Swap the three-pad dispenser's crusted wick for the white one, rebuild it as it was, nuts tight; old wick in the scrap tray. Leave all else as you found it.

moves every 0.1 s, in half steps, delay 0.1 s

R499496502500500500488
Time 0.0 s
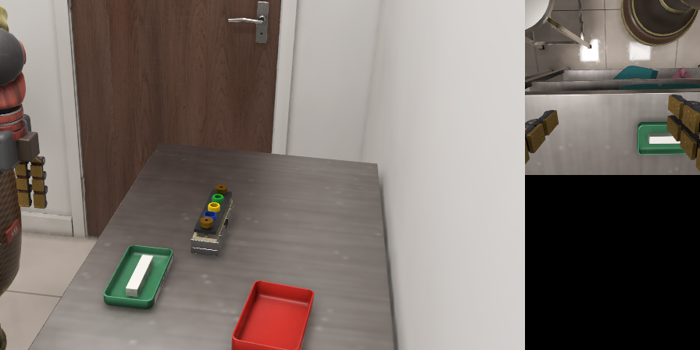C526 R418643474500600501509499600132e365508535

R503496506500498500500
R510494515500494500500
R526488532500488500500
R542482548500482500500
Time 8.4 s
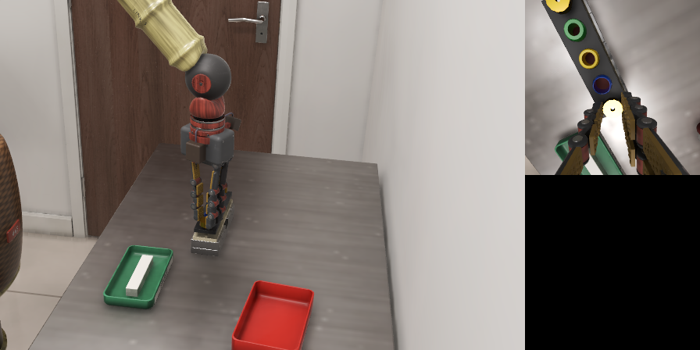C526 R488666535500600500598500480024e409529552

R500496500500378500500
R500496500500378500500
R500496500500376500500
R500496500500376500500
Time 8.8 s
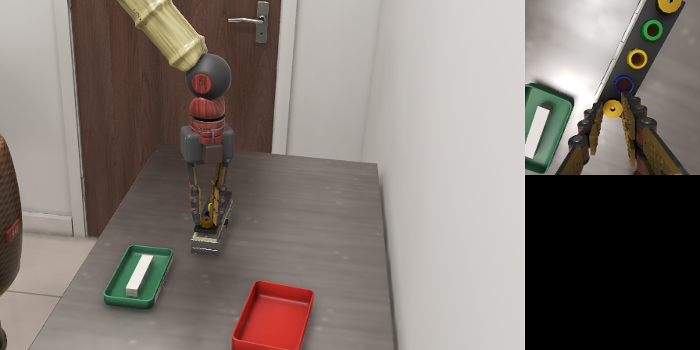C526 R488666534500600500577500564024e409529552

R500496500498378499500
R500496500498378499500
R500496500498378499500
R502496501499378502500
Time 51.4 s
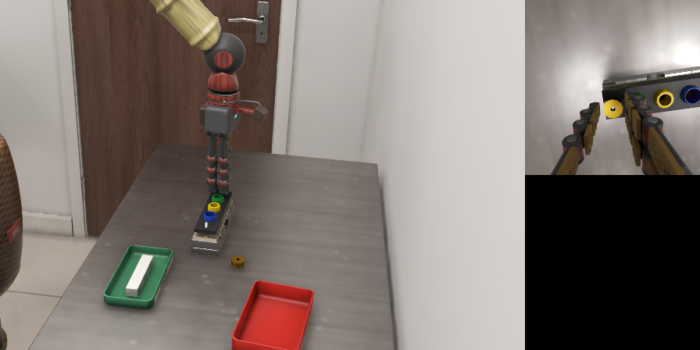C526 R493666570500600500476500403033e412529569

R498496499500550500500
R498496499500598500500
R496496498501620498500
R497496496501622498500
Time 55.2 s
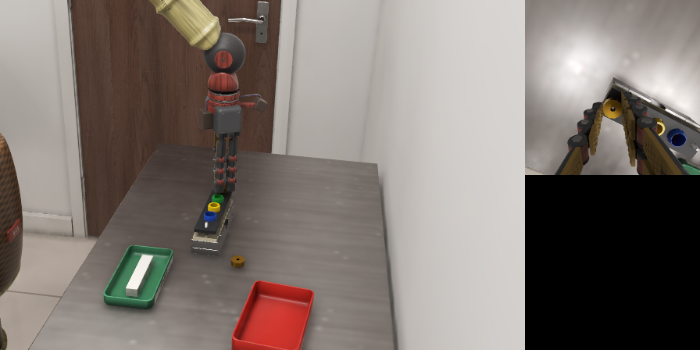C526 R493666570500600500557500418025e411529569

R497496496500378500500
R497496496500378500500
R499496497500376500500
R499496497498376499500
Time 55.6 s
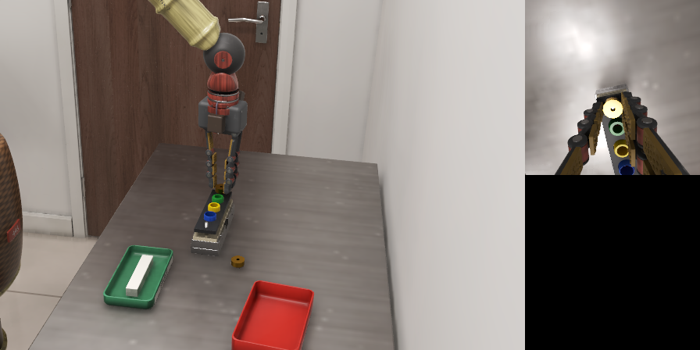C526 R493666570500600500600500503025e411529569

R499496497498378499500
R499496497500378500500
R499496497500378500500
R499496497500376500500
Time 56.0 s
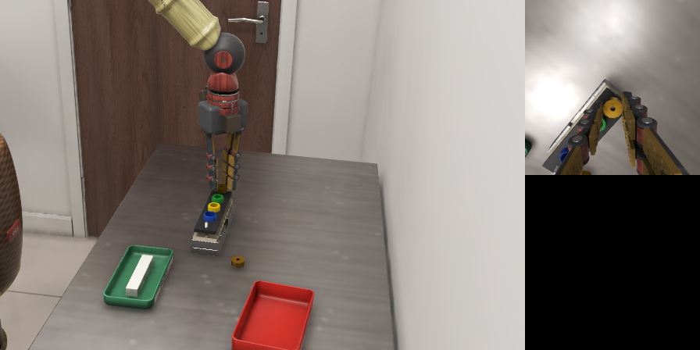C526 R493666570500600500569500572025e411529569

R499496497498376499500
R498496499498378499500
R498496499498378499500
R498496499500378500500
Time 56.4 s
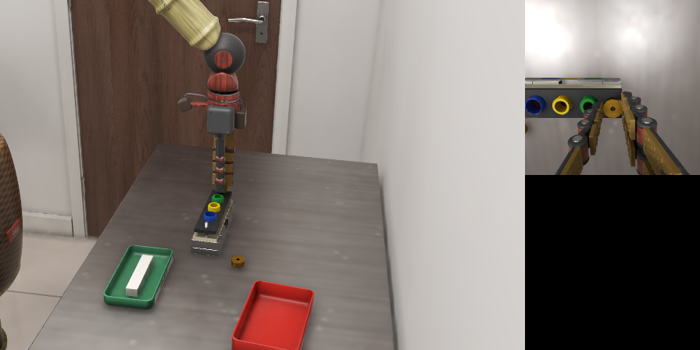C526 R493666570500600500477500597024e411529569

R498496499500378500500
R498496499500378500500
R498496499498376499500
R498496499498376499500
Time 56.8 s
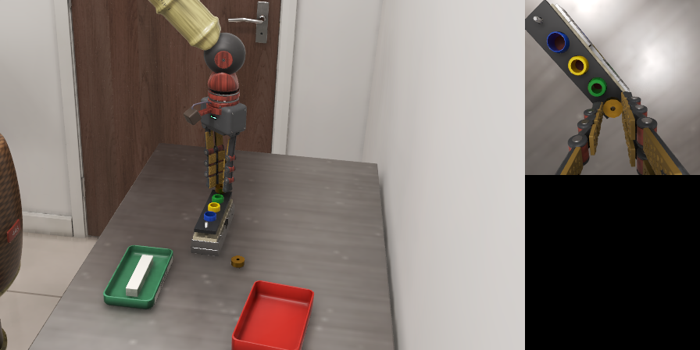C526 R493666570500600500410500543024e411529569

R498496499498378499500
R498496499500378500500
R498496499500376500500
R498496499500376500500
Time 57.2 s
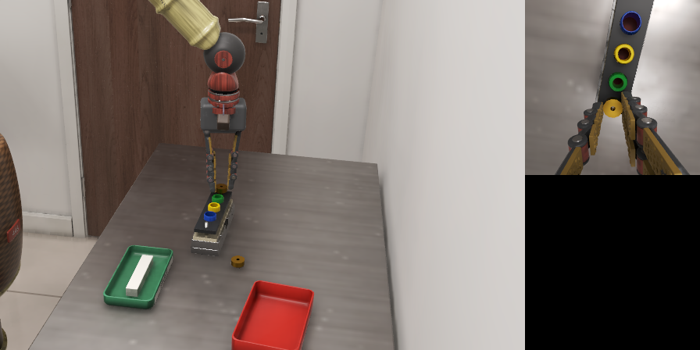C526 R493666570500600500409500458024e411529569

R498496499498378499500
R498496499498378499500
R499496497500386500510
R499496497500426500508
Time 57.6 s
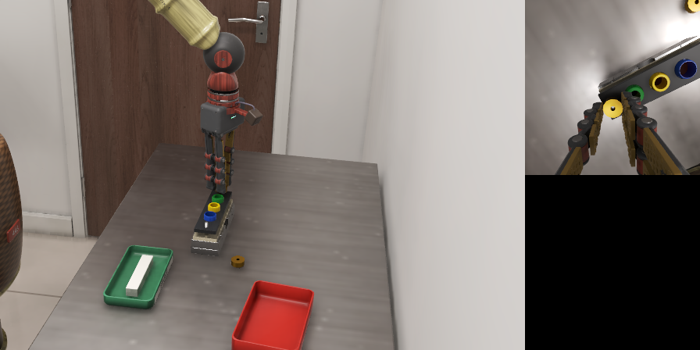C526 R493666570500600500470500405024e411529569

hold
hold
R496498498500500500500
hold
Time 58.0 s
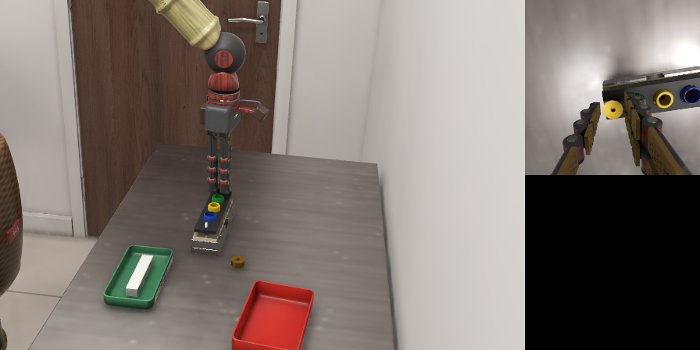C526 R493666570500600500475500403033e411529569

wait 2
R496496498500550500500
R496496498500598500500
R498496499501620498500
R498498499501622498500
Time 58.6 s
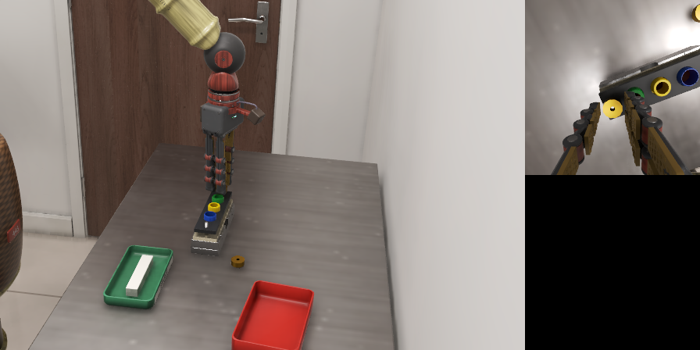C526 R493666570500600500428500431033e411529569

R498498499500624500500
R499498497502622501500
R499496497501622498500
R497496496501622498500
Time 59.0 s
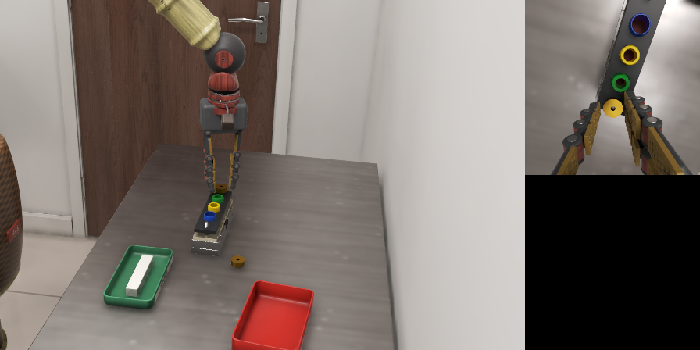C526 R493666570500600500400500501032e411530569

R496496498500622500500
R496496498502622501500
R498498499502624501500
R496496498501624498500
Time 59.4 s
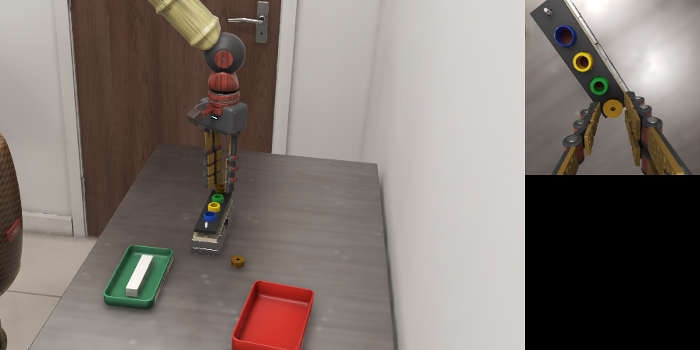C526 R493666570500600500447500585032e411530569

R496496498500622500500
R496496498500622500500
R496498498500622500500
R498498499501622498500
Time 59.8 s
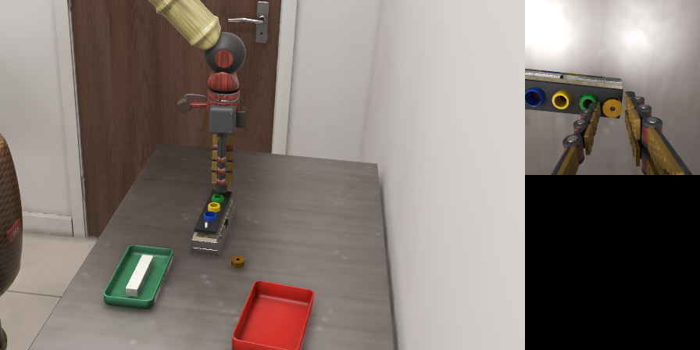C526 R493666570499600499532501595032e411530569

R498496499501622498500
R496496498503624499500
R496496498503624499500
R496498498500622500500
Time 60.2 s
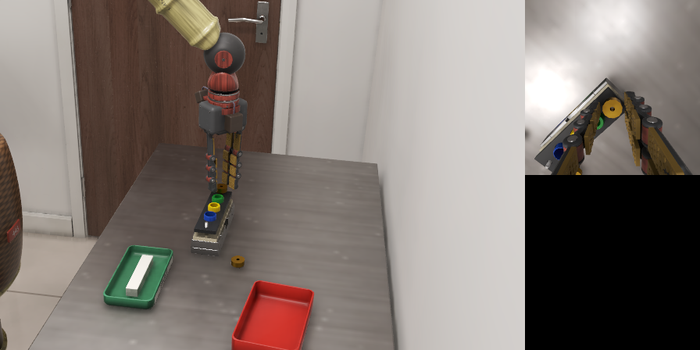C526 R493666570500600500589500545032e411530569

R498498499500622500500
R498498499500622500500
R498496499501622498500
R498496499501622498500
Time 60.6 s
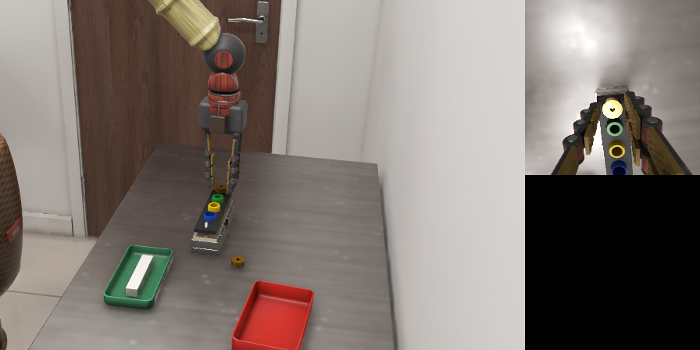C526 R493666570500600500586500450032e411530569

R498496499501622498500
R496498498502614501488
R496498498500574500500
R499496497500530500500
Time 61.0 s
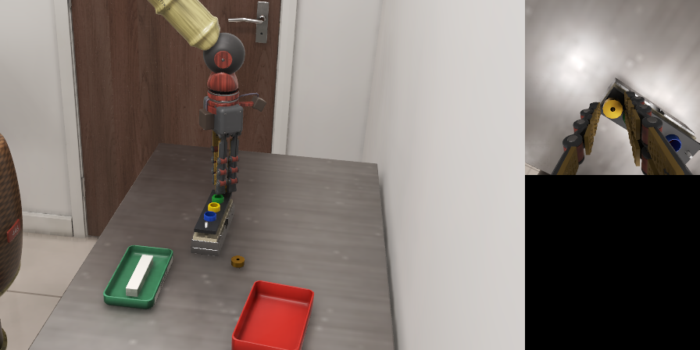C526 R493666570500600500529500404033e411530569

R498496499
hold
hold
hold
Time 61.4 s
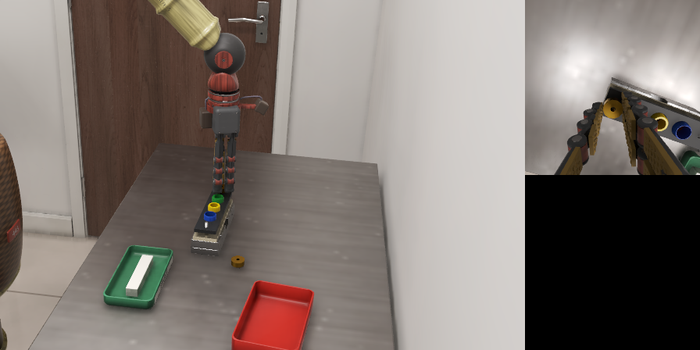C526 R493666570500600500526500404025e411530569

hold
hold
hold
R497496496500450500500
R497496496500402500500
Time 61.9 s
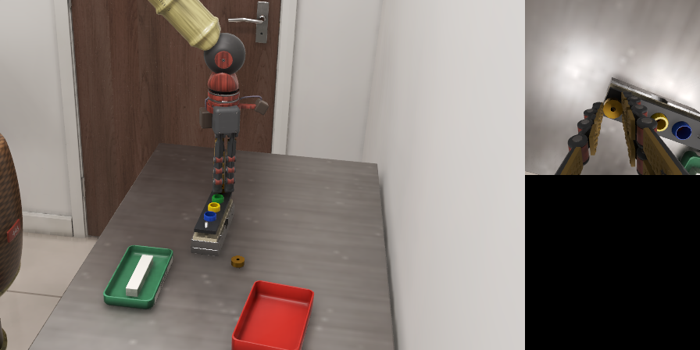C526 R493666570500600500548500412024e411530569

R497496496500378500500
R497496496500376500500
R499496497500376500500
R499496497500376500500
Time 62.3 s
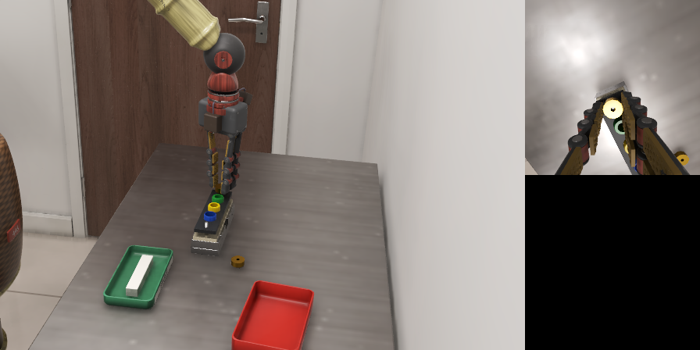C526 R493666570500600500598500481024e411530569

R499496497500376500500
R499496497498378499500
R499496497498378499500
R499496497500376500500
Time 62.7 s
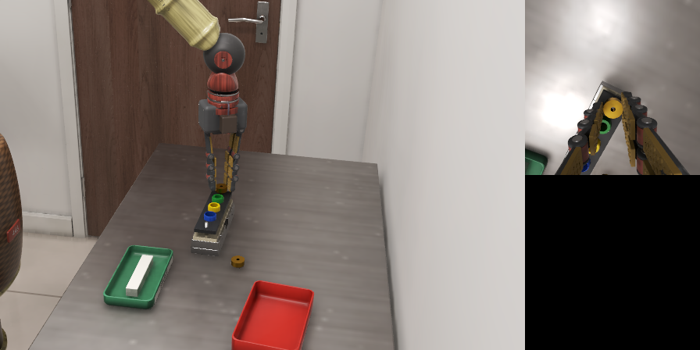C526 R493666570500600500577500564024e411530569

R499496497500376500500
R499496497500378500500
R498496499498378499500
R498496499498378499500
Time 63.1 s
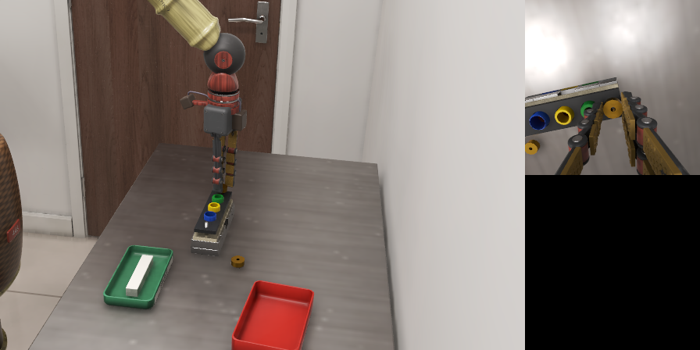C526 R493666570500600500510500600024e411530569

R498496499500378500500
R498496499500378500500
R498496499500376500500
R498496499498376499500
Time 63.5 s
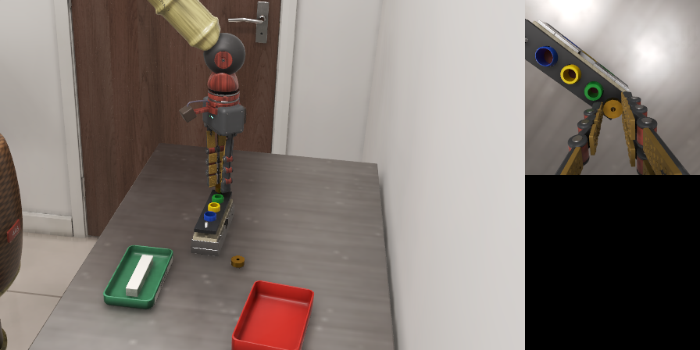C526 R493666570500600500429500570024e411530569

R498496499498378499500
R498496499498378499500
R498496499500378500500
R498496499500376500500
